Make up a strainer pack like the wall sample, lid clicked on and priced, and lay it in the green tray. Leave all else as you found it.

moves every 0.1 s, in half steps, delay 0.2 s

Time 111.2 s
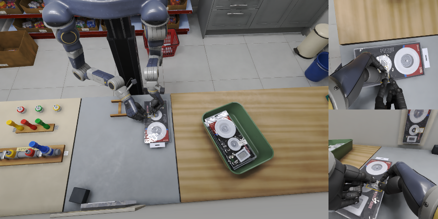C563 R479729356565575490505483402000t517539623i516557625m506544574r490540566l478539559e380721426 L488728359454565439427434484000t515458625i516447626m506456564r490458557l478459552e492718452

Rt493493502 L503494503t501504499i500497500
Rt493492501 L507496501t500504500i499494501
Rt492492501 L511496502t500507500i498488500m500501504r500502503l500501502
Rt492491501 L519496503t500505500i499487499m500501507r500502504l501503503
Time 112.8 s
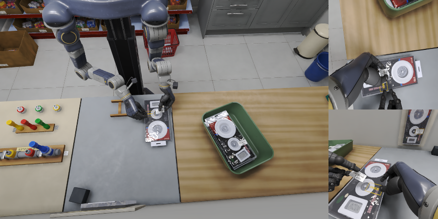C563 R480726356565576491505483402004t507531625i516557625m506544574r490540566l478539559e383721428 L503718360454565439427434484004t515467624i515439625m506457574r490460566l478461559e491720441

R507516501t508505499
R497518500t506504499
R496514502
R499510501 Li500499500
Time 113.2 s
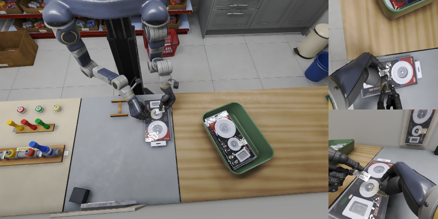C563 R484728356565576490505483402000t513535624i516557625m506544574r490540566l478539559e390721432 L504718360454565439427434484003t515467624i516441626m506457574r490460566l478461559e491720441

hold
R501502501t497499501
R500496500t496498501
R500486500
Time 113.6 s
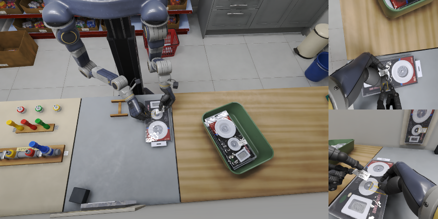C563 R484729356565575490505483402000t518538624i516557625m506544574r490540566l478539559e388721431 L503718360454565439427434484003t515467624i516440625m506457574r490460566l478461559e491720441

R503480503
R517484505e535498515 Li499499500
R529494504t501500500e544494517
R521506503
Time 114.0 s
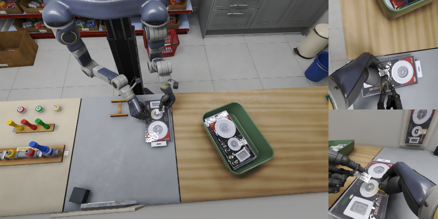C563 R484727356565576491505483402000t514537625i516557625m506544574r490540566l478539559e391721433 L503718360454565439427434484003t515467624i516440625m506457574r490460566l478461559e491720441

R509516502
R499518501
R496514502
hold
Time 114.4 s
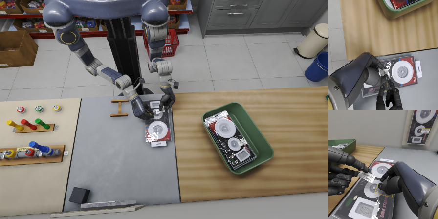C563 R489728356565576490505483402000t515537625i516557625m506544574r490540566l478539559e396720435 L504718360454565439427434484004t515467624i515440626m506457574r490460566l478461559e491720441

hold
R500502500t496498500
R500496500
R500486500t495498500
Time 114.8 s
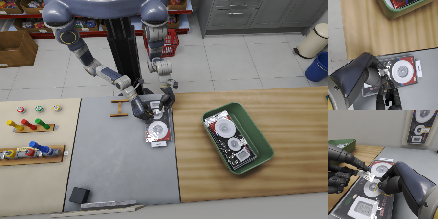C563 R488729357565575490505483402000t518538624i516557625m506544574r490540566l478539559e395720434 L503718360454565439427434484004t515467624i515440626m506457574r490460566l478461559e491720441

R499478501t496498500
R499482501t500499500
R499492501t501500500
Rt502501500
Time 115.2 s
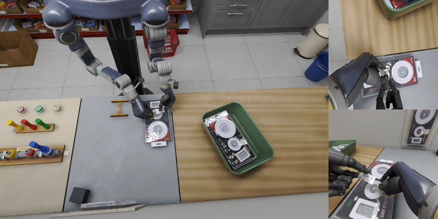C563 R488726356565576490505483402000t513536624i516557625m506544574r490540566l478539559e397720435 L503718360454565439427434484004t515467624i515440626m506457574r490460566l478461559e491720441

hold
R496498502 Lt500498501
R487490502 Lt500497501i500501500
R477484501 Lt500496500
R470484500 Lt500494500
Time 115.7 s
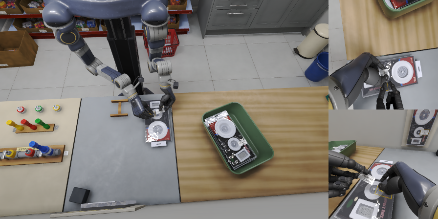C563 R488725356565576490505483402000t515537624i516557625m506544574r490540566l478539559e398720436 L503718360454565439427434484003t515466624i515440626m506457574r490460566l478461559e491720441

R467488501500498500500 Lt500495500
R460492502 Lt500495500i500499500
R456492504500496500500 Lt500498499i500503499
R463494505 Lt500495498i501507498m500500498r500500498l501499499
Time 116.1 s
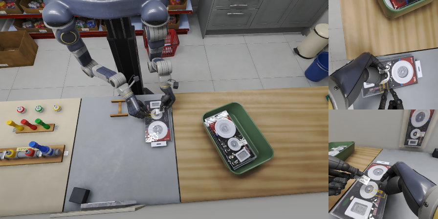C563 R483723356565576491506483402000t515537624i516557625m506544574r490540566l478539559e392721433 L503718360454565439427434484000t515461625i516441626m506457574r490460566l478461559e491720441

R475496504e457496476 L497498503i501507498m500500497r500500497l501499497
R489496503e481498491 L486500504t501496498i501506498m500500497
R497498503e496500499 L473502503500498500500i501504499m500500497r500500497l501500498
Re499500501 L460502502m500500497r500500497l500500498
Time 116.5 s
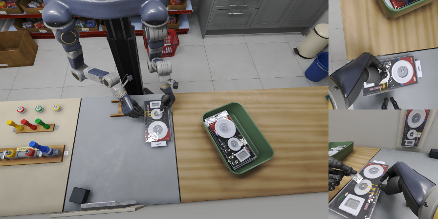C563 R475722357565575492507483402000t515537624i516557625m506544574r490540566l478539559e378720425 L503718360454565439427434484000t515457624i516445624m506457572r490460564l479460557e491720441

L453500501500498500500m500500497l500500498
L451502502500498500500t500495499i500503499m500500497r500500497l500500498
R499500501 L453502504500498500500m500500497l500499498
L465502503500498500500m500500497r500499498
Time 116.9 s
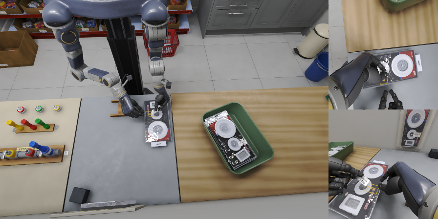C563 R475721357565576492507483402000t515537624i516557625m506544574r490540566l478539559e378720425 L494718360455565439427434482000t516458623i517445624m507456569r490460561l479460555e492720443

L476500503l500499499
L486500501i501504499m500499498r500499499l500499499
Lr500499499
hold
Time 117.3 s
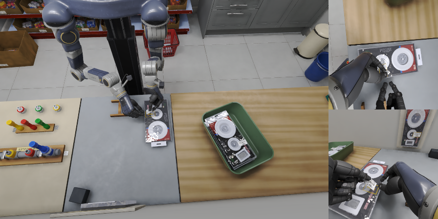C563 R475722357565576492507483402000t515537624i516557625m506544574r490540566l478539559e378720425 L487719361456565438427434481000t515457624i516445625m507456565r490459559l478459553e494720444

Lr500499499
hold
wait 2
L496514502
L494526500497498500500t501495498
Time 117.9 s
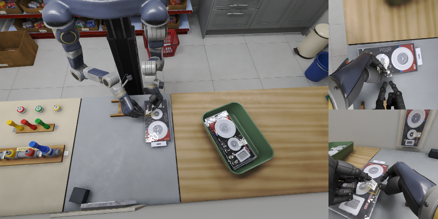C563 R475722357565576492507483402000t515537624i516557625m506544574r490540566l478539559e378720425 L487719360456565438427434482000t515457624i517445625m507455564r490458557l478459552e494720444

L496526502
L497520503
L503514503
L506510502
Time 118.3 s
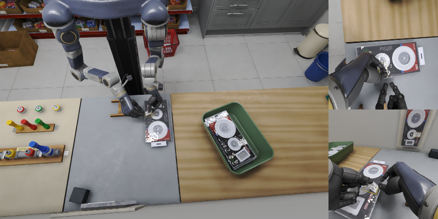C563 R475722357565576492507483402000t515537624i516557625m506544574r490540566l478539559e378720425 L486723360456565437428433482000t516457623i517445625m507455564r490458557l478459552e493719449

L506508502
L506508502
L506508502
L506508502
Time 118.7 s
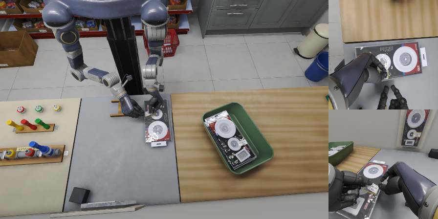C563 R475722357565576492507483402000t515537624i516557625m506544574r490540566l478539559e378720425 L487726360457564437428433482000t516457623i517445625m507455564r490458557l478459552e493718452

L506508502
L504506501
hold
hold
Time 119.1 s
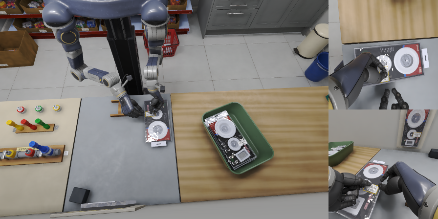C563 R475722357565576492507483402000t515537624i516557625m506544574r490540566l478539559e378720425 L489728360456565437428433482000t516457623i517445625m507455564r490458557l478459552e492717454

L500498503
hold
hold
hold
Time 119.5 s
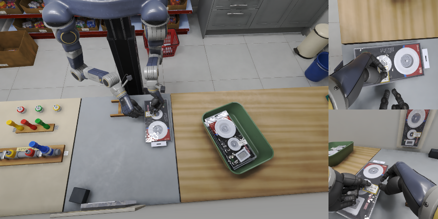C563 R475722357565576492507483402000t515537624i516557625m506544574r490540566l478539559e378720425 L489728360456565437428433482000t516457623i517445625m507455564r490458557l478459552e492717454

hold
R511512502499498499500
R521524503
R523526504
R519522503
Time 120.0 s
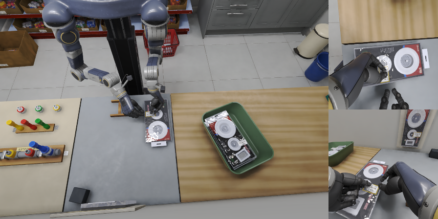C563 R476723357565575492508483402000t515537624i516557625m506544574r490540566l478539559e378720425 L489728360457565437428433482000t516457623i517445625m507455564r490458557l478459552e492717454

R513518503
R506514502
R503512503
R501510501
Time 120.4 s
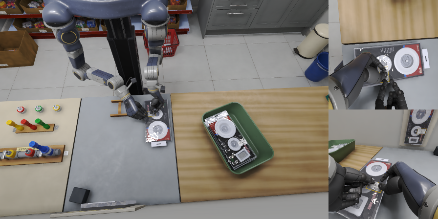C563 R480728357565575492508483402000t515537624i516557625m506544574r490540566l478539559e380720426 L489728360457565437428433482000t516457623i517445625m507455564r490458557l478459552e492717454

R501512501t498498501
R501512501t497497501 Lt501497499
Rt496495501 L499498501t500499500i500501500
R500510500t495494502 Lt500501500i500499500
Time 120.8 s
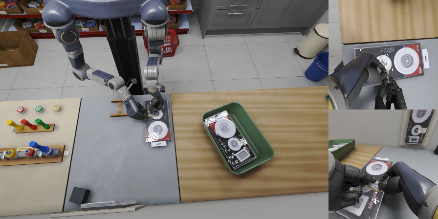C563 R480729357566575492508482402000t518540623i516557625m506544574r490540566l478539559e380720426 L489728361457564437428433482000t516457623i517445625m507455564r490458557l478459552e492717454

Rt494493502 L497496500t500502500i500497500
Rt493492502 L497496500t500503500i500496500
Rt492491502 L500496500t500504500i499496500
Rt491490502
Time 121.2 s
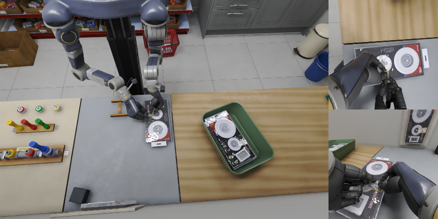C563 R480729357566575492508482402000t519541623i516557625m506544574r490540566l478539559e379720426 L488728361457565437428433482000t516458624i517444625m507455564r490458557l478459552e492717454

L501498501i499498500
Rt490489502 Li500499500
Rt490488502
Rt489488502
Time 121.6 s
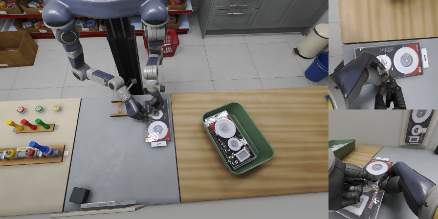C563 R481729357566574492508482402000t518541623i516557625m506544574r490540566l478539559e380720426 L488727360456565437428433482000t516462624i516440625m507455564r490458557l478459552e492718453

Rt489487502
Rt488486502
hold
Rt488485502 L501500501t500503500i500501500m500501503r500500502l500502502
